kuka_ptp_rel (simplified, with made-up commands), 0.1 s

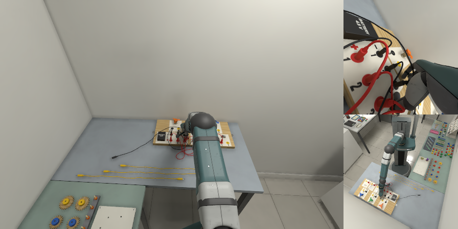R joints 21 70 70 -2 -16, 730 -248 26, 3 -19 -98, 99 -13 6, 27, tips 15 19 110, 16 77 110, 7 44 71. Torso joints 710. Base. Camera 20 141 873, 72 -29 -63, -37 -93 0

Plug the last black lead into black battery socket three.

PTP_REL {A1 -0.19, A2 -1.53, A3 1.36, A4 0.17, A5 0.14}
GRIP(41.3)
SET_thumb({thumb_x -0.8, thumb_y -0.5, thumb_z -2.2})
